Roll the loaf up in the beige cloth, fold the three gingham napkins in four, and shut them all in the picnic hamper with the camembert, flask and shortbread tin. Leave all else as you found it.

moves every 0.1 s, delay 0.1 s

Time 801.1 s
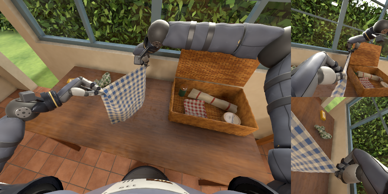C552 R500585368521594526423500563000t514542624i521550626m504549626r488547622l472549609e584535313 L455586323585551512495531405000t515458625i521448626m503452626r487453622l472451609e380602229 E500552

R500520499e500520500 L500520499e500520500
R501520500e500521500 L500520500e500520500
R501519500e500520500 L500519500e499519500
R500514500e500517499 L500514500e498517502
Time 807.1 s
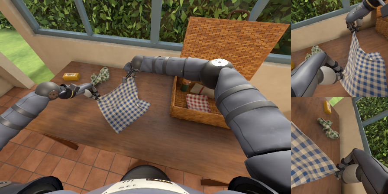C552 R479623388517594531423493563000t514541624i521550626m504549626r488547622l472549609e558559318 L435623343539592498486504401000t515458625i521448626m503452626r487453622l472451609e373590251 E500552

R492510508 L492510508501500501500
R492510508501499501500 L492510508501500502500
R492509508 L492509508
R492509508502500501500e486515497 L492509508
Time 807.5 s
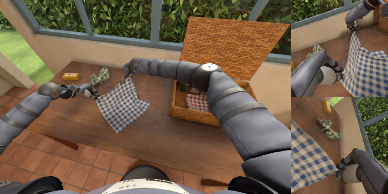C552 R476627392516593532423492563000t514541624i521550626m504549626r488547622l472549609e552563318 L432627347537593499486505401000t515458625i521448626m503452626r487453622l472451609e374591251 E500552

R492509508e486519495 L493509508501500501500
R492510507e485518494 L493509508501500502500
R493509507e483513495 L493509507
R496506505 L495506504
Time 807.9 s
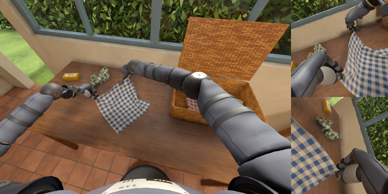C552 R472631395515593533423490563000t514541624i521550626m504549626r488547622l472549609e545570316 L428631350535594500486505401000t515458625i521448626m503452626r487453622l472451609e376593253 E500552

R498501502501500501500
hold
hold
hold
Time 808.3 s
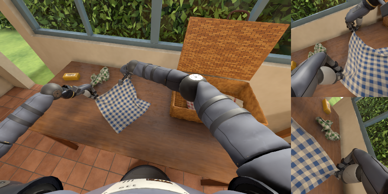C552 R471632396515593534423489563000t514541624i521550626m504549626r488547622l472549609e543571315 L427632351535594500486505401000t515458625i521448626m503452626r487453622l472451609e376593253 E500552

hold
hold
hold
R501500499
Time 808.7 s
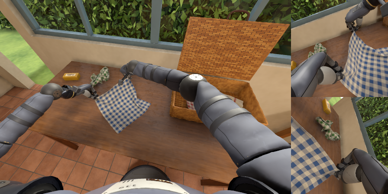C552 R471632396515593534423489563000t514541624i521550626m504549626r488547622l472549609e543571315 L427632351535594500486505401000t515458625i521448626m503452626r487453622l472451609e376593253 E500552

hold
hold
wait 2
R503494496502500497500 L503493496
R506488493504501495500e514499502 L507487493500500499500
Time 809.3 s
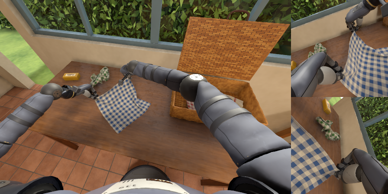C552 R471632396515593534423489563000t514541624i521550626m504549626r488547622l472549609e543572315 L427632351535594500486505401000t515458625i521448626m503452626r487453622l472451609e376593253 E500552

R508485491505501495500e516499503 L509485492499500498500
R508485491504501495500 L509486492499500498500
R508485492504500495500 L508485492499500498500
R508487491504500495500 L508486492
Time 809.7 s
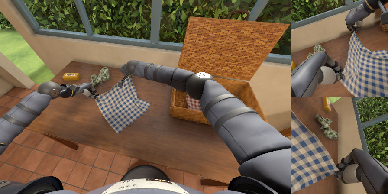C552 R474627393521590539423490563000t514541624i521550626m504549626r488547622l472549609e549570316 L430627348537593499486505401000t515458625i521448626m503452626r487453622l472451609e375591252 E500552

R508487491505501495500 L508485492499501498500
R508486491505501495500 L508485492
R507486491504501495500 L508485491499500498500
R508486491504501495500 L508486492499500498500
